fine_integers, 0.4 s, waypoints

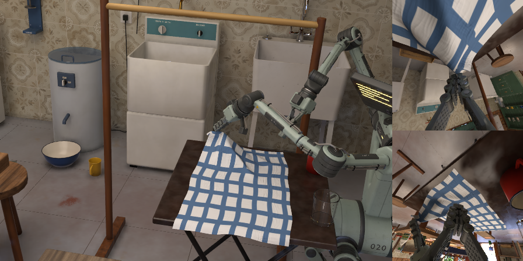R 497 105 885, 42 37 -83, -66 75 -1, 0. L 747 115 883, 50 -48 -72, 69 73 0, 1. Camera 584 1843 1664, 13 -90 -42, -98 -17 6
49722,10540,88519,-9160,24037,2725,0,74713,11511,88261,8861,22384,-3605,149

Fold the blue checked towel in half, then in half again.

49492,10704,88319,-8699,24341,2633,4000,74945,11349,87861,8861,22387,-3596,0
